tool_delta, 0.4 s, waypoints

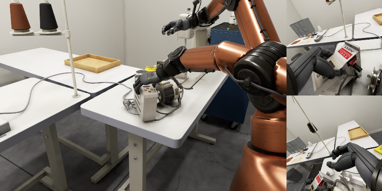R 106 142 982, -65 36 -67, -68 13 72, 15, tips 12 25 104, 20 53 105, 5 53 105, -8 33 55. L 11 345 807, -11 86 51, 99 6 12, 48, tips 18 -10 105, 16 -71 105, 3 -70 106, -12 -67 102. Camera 471, 0 42 91, 100 -1 0

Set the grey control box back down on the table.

R500499500500500500501t501500500i500500500m500500500r500500500 L500500506500495500485t501456484i501529494m501516497r500507499
